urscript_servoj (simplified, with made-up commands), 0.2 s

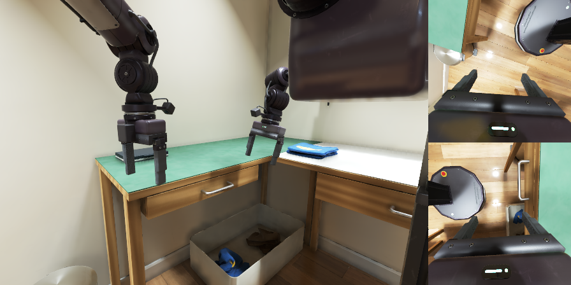R joints 89 52 -111 130 -58 -16 70, 350 -114 859, 11 23 -97, 99 2 11, 100. L joints 102 75 -116 126 -77 -5 64, 352 303 887, 0 -1 -100, -97 -26 1, 100. Torso joints 726. Base. Camera -73 452 1031, 76 -63 -17, -64 -77 0
right: servoj([1.5558, 0.9115, -1.9370, 2.2641, -1.0147, -0.2869, 1.2179])
right: rq_move(24)
left: servoj([1.7867, 1.3130, -2.0223, 2.1970, -1.3359, -0.0905, 1.1200])
left: rq_move(23)
set_torso([0.726])
set_base([0.000, 0.000, 0.0000])

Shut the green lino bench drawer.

right: servoj([1.5891, 0.9369, -1.9226, 2.3017, -1.0780, -0.2388, 1.2548])
left: servoj([1.7868, 1.3125, -2.0222, 2.1957, -1.3359, -0.0901, 1.1193])
